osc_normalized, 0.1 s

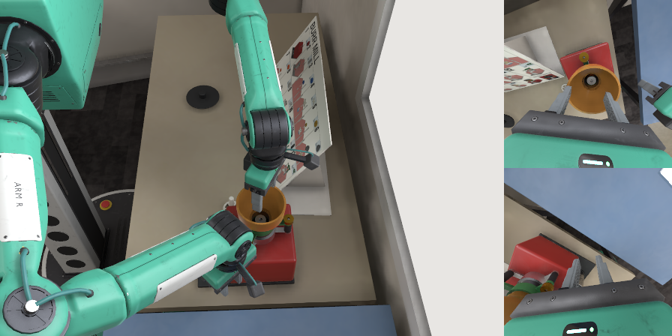R 428 -427 921, -1 0 -100, -72 -69 1, 30. L 507 -259 1014, -2 -2 -100, -46 -89 3, 64. Base. Camera 457 -853 1887, 2 61 -79, 100 -3 0

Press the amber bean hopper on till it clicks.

[-0.001, 0.003, 0.002, 0.000, 0.000, 0.000, 0.45, 0.036, 0.080, -0.007, -0.026, 0.017, 0.000, 0.40, 0.000, 0.000, 0.000]
